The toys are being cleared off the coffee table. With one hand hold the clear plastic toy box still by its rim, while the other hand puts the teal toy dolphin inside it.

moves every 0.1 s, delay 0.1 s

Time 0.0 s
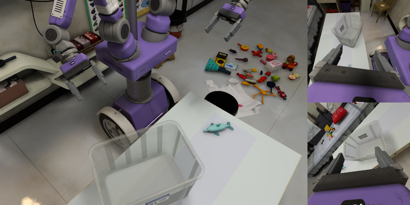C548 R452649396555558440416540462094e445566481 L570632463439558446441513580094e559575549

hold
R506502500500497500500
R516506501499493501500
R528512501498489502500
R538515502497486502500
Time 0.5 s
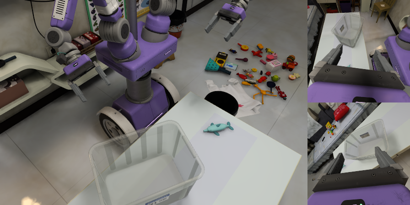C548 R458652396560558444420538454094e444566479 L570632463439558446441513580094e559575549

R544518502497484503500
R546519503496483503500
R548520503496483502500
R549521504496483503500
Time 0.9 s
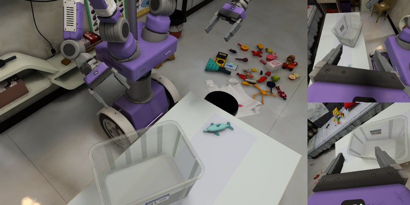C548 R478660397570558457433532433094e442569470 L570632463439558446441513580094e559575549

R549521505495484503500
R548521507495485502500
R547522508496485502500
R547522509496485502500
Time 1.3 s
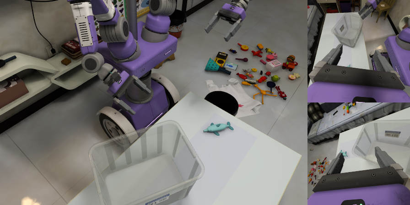C548 R500670400576558471450525417094e442574457 L570632463440558446441513580094e559575549

R547522511496486501500
R546522513497487501500
R546522514497487501500
R545522515497487501500
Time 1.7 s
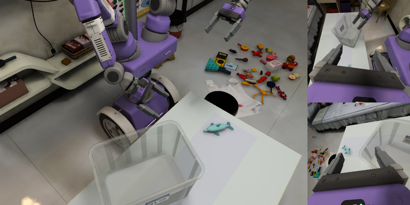C548 R520680406580558485468519407094e447582443 L570632463440558446441513580094e559575549

R544523516498488501500e515524470
R543524517498488501500
R542525518498488500500
R542526518498489500500
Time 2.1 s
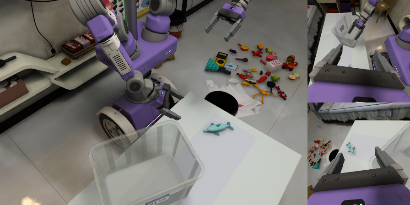C548 R539690413581559498486516402094e455593431 L570632463440558446441513580094e559575549

R541527518498490501500
R539528519498490500500
R538530519498491500500
R537531519498491500500
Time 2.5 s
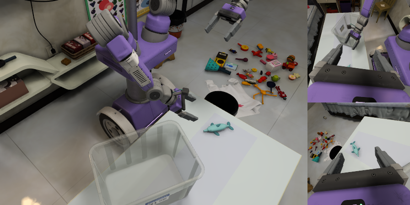C548 R557703421580559509501513401094e469606422 L570632463440558446441513580094e559575549

R536532518498492500500
R535534518497493500500
R534535517497494500500
R533536517497494500500
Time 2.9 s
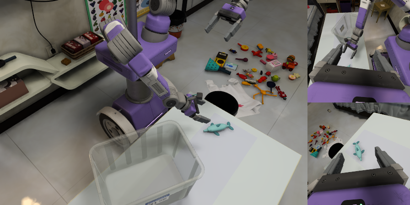C548 R573718430579560516513509401094e485621419 L570632463440558446441513580094e559575549

R532537517497495499500
R531537516496496499500
R528535515496497499500
R525532513496497499500
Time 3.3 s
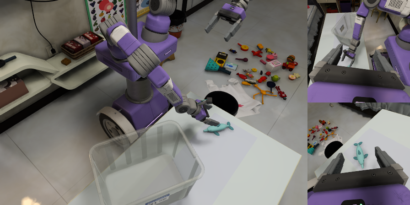C548 R586734437578559518520504402094e499637422 L570632463440558446441513580094e559575549

R521527510497498499500
R517521508498499499500
R510513505498500499500
R504506502
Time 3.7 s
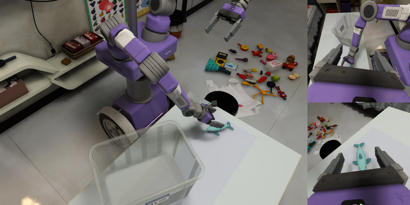C548 R594744441579559518522500402094e507646426 L570632463439558446441513580094e559575549

hold
hold
R501502500500500500477
R508512501501500499500
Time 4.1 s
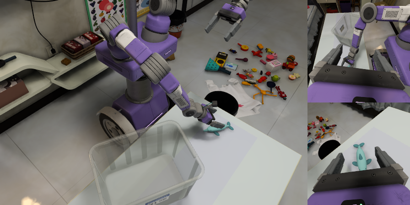C548 R594744441579559517522500402094e507647427 L570632463439558446441513580094e559575549

R515525502501501499500
R514534502501501499500
R510536502
R504532500
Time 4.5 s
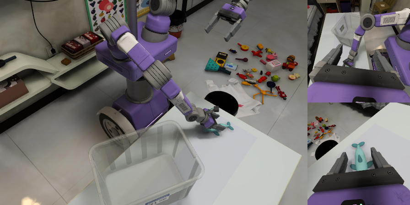C548 R600757442580557518521501402071e510662431 L570632463439558446441513580094e559575549

R501524500
R500513499
hold
hold
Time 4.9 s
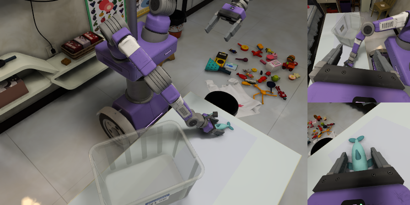C548 R600764442580557518521501402071e511669434 L570632463439558446441513580094e559575549

R500499500500500500460
R500500500500500500460
R500500500500500500460
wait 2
R500500500500500500460
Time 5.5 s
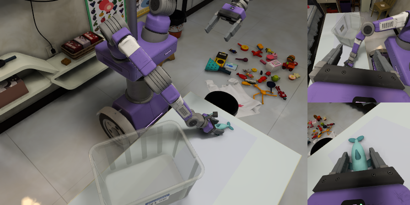C548 R600764442580557518521501402048e511669434 L570632463439558446441513580094e559575549

R500500500500500500460
hold
R500498500
R500489500
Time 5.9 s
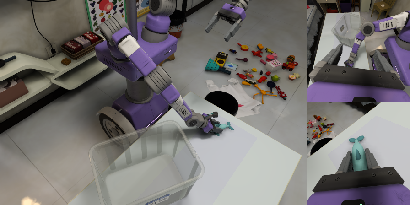C548 R600764442580557518521501402040e511668433 L570632463439558446441513580094e559575549

R500479500
R500471500
R500467500
R500469500
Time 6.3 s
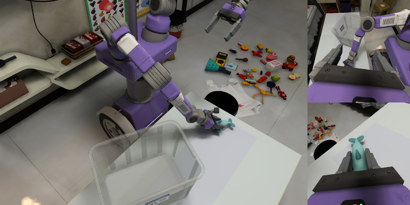C548 R600752442580557517521501402040e509657429 L570632463439558446441513580094e559575549

R500475501
R500485501
hold
hold
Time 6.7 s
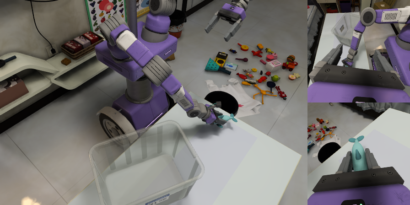C548 R600745442580558518521501402040e509651428 L570632463439558446441513580094e559575549

hold
R495489490501502500500
R488476480503503501500e480482485
R483467473504504501500
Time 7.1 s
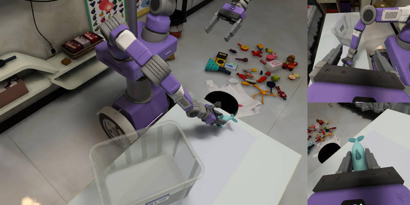C548 R598740438580558517519503402040e505647425 L570632463439558446441513580094e559575549

R480464469504505501500 L500500500500500500497
R479462467504506502500
R478463467504507502500 L500500500500500500495
R477464467504508502500
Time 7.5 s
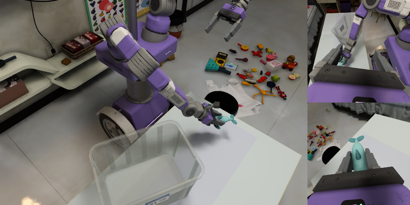C548 R588724423580559513509509401040e492633419 L570632463439558446441513580091e559575549

R476465466504509501500 L499500499500499500497
R474466466504511502500 L496503493502496500500
R472467466504512502500 L492506485504492500500
R471468466504513502500 L487509477505487499500
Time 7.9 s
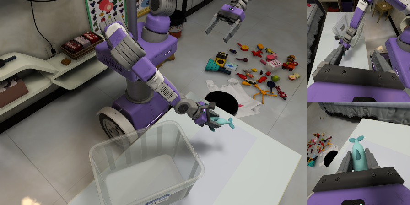C548 R577709409580560503493515401040e480619418 L568634460443560444436510576088e557575549

R469469466504514503500 L484512471505484499497
R468470467504515503500 L482514468504482500500
R467473468505516503500 L482515466503481500500
R466476469505517502500 L482516466502481500500
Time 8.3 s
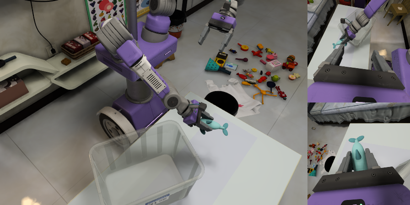C548 R563696394576564490470520407040e470605423 L561640446459564435419506558085e553573546

R466479470504518502500 L481517466501481500496
R466483472504518503500 L481519466500481500500
R467486474504518503500 L482521466500482500500
R467489475504518503500 L483523467501481500500
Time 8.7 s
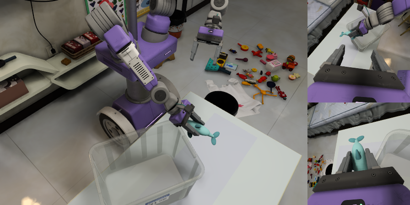C548 R548688381569568474445524420040e463596428 L553648432478565427406505533081e550573538

R468493477504517504500 L482525468501481499497
R467496478503517504500e498487510 L482528470502481499500
R468498479503518504500e505486511 L482531471502481499500
R469499481504518504500e508489510 L482534472501482499500
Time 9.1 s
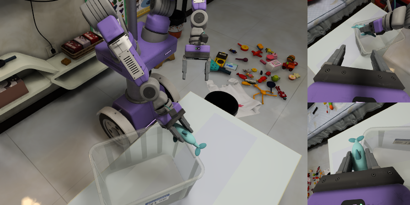C548 R534686372556573461425525439040e461591432 L545660418500567426400506506078e544577523

R469503482504517504500 L482537473501482499497
R471504483504516504500 L484540475500481499500
R474505486504515504500 L483542476498482500500
R478505489503513503500 L486540479495483501500
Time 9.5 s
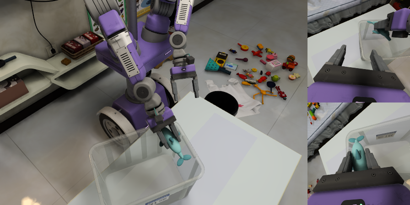C548 R521687365541578453411523461040e463589434 L537677407520567428403506478075e540589504

R485504493502509503500 L489536482492486501496
R492502496501505502500 L492528486492490501500
L494520490493493502500
L497510495
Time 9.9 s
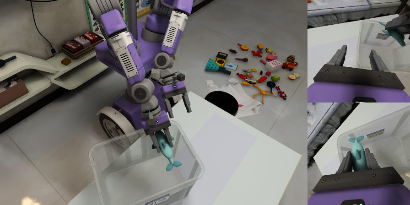C548 R517689363535580452407521469040e465588434 L534690401531560426408501462071e538602492

hold
R499500500
L500500500500500500500
hold
hold
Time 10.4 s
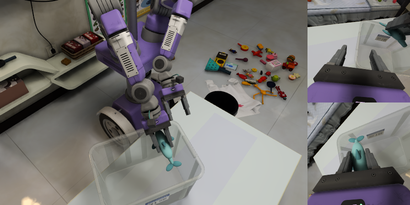C548 R517689363535580452407521469040e465588434 L533691400532559426408500461071e538603491

L504511492501500500491
L507523485502500501484
L507531486502500501500
L504531491501501501477
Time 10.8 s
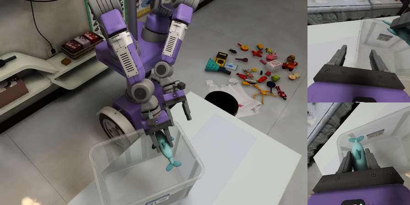C548 R517689363535580452407521469040e465588434 L536699396531561427408500461067e538610487

L501527495
L500521498500500500500
L500512500
hold
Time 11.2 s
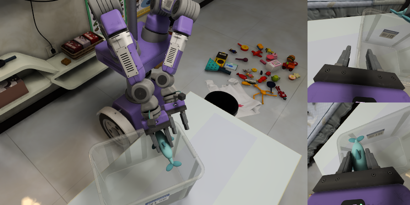C548 R517689363535580452407521469040e465588434 L536708395531561427408500461048e538618484

hold
L499499500500500500465
hold
L500500500
hold
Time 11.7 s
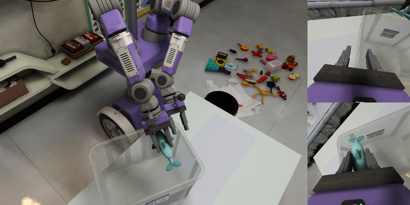C548 R517688363535580452407521469040e465588434 L536708395531561427408500461034e538618484

hold
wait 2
L499500500500500500492
hold
hold
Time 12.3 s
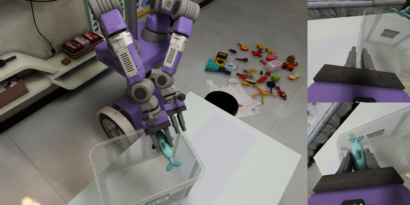C548 R517688363535580452407521469040e465588434 L536708395531561427408500461020e538618484

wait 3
R495501498500505501500
R490503495500511502500
R487503493500515503500
R484503492500518504500
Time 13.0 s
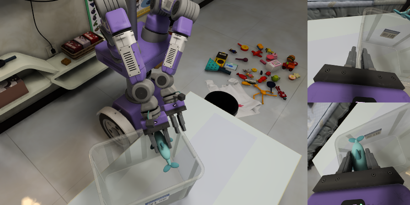C548 R514689361528581448404520479040e475587438 L536708395531561427408500461019e538618484

R482504492500519504500
R483505492500518505500e532506507
R483506492501518505500
R483508493501518504500
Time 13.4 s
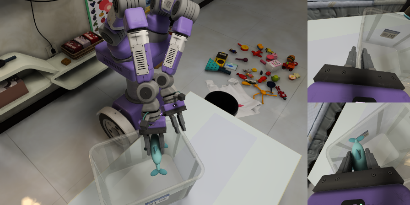C548 R506691358508582444401513506040e488589440 L536708395531561427408500461019e538618484

R482510494502518503500
R483511494502518503500
R482513494503518504500
R483515494503518503500
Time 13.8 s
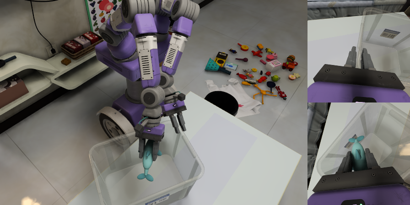C548 R499696355488584447406508533040e493595438 L536708395531561427408500461019e538618484

R483520495504518502500
R484526495504518502500e499525481
R484536495504516501500e495531476
R486545496504513500500e496537476
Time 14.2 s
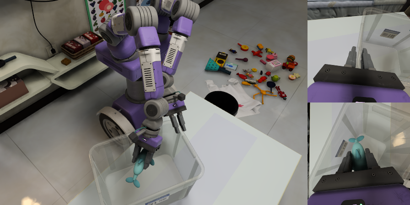C548 R492706353472586457418502558040e493606429 L536708395531561427408500461019e538618484

R492551497504508499500
R497554499503503498500
R499554499502500497500e495540484
R499554500502500497508
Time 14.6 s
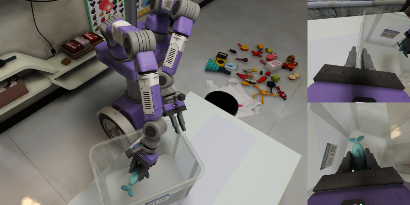C548 R488729352469589466425500566040e492624421 L536708395531561427408500461019e538618484

R499553500502500497500
R500551499502500498500
R500544499502500498500
R499536500502499498500
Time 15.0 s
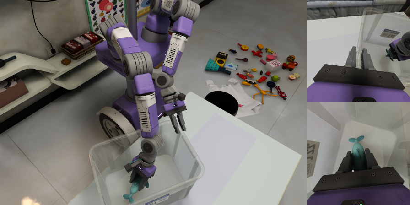C548 R488751352472591469425500566040e489644417 L536708395531561427408500461019e538618484

R500527500
R500520500500500499500 L500500500500501500500
R500514500500500499500
R499511500501500499500
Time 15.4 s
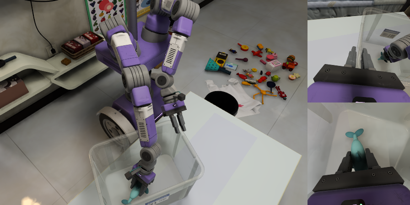C548 R488762351474592470425500566041e488653417 L536708395531561427408500461019e538618484

R500506500
R500502500
hold
hold
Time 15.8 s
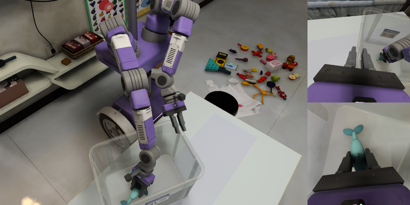C548 R488765351475592471425500566041e487655417 L536708395531561427408500461019e538618484

R500500500500500500523
hold
hold
hold
hold
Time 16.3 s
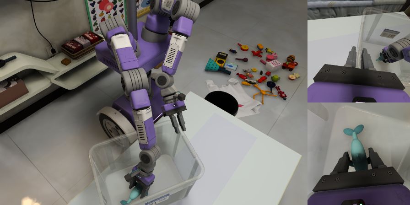C548 R488765351475592471425500566064e487655417 L536708395531561427408500461019e538618484

hold
R500497500
R500484500499500501500
R500469500
R501457500498500502500
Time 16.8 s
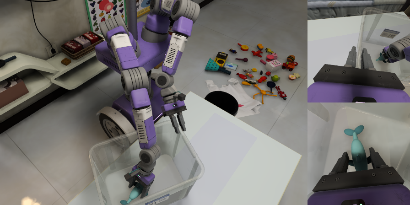C548 R488760351474592470425500566064e488648416 L536708395531561427408500461019e538618484

R501450500498500502500
R501447501498500502500
R500447501498500503500
R501448500498500503500
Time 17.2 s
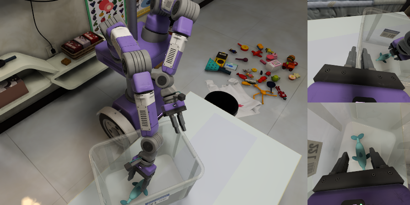C548 R488738352471590467425500566064e490627419 L536708395531561427408500461019e538618484

R501447500497500502500 L500500500500501500537
R500447501497501502500
R501447501498501503500
R501448500498500503500
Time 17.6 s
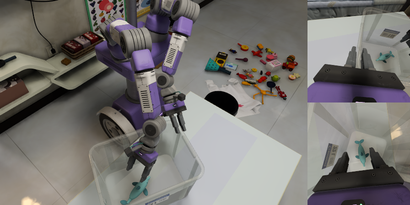C548 R489715352468587463425501566064e489610425 L536708395531561427408500461020e538618484

R501448501498500503500e496468517
R499448505496500504500e499468521
R498450509494500505500 L500498500
R495458516492500507500 L499487500
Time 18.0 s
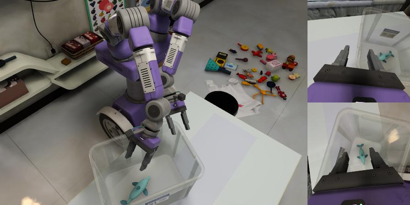C548 R488692354464583458425500566064e487595434 L536708395530561427408500462056e539617484

R493468521491501509500 L499474502
R494479521491501508500 L497465507499500500500e497471512
R495488517493500507500 L495461513
R497495510496500504500 L492465517498500499500
